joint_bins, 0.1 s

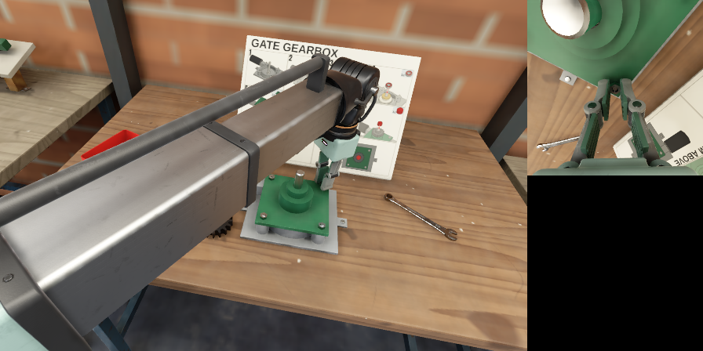R joints -1 89 173 173 0 -89 -155, 854 11 68, -1 0 -100, 41 91 0, 12. Torso joints 682. Base. Camera 384 -172 512, 59 44 -68, 64 -76 6

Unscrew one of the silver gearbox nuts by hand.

128 128 128 128 128 128 128 1 128 128 128 128
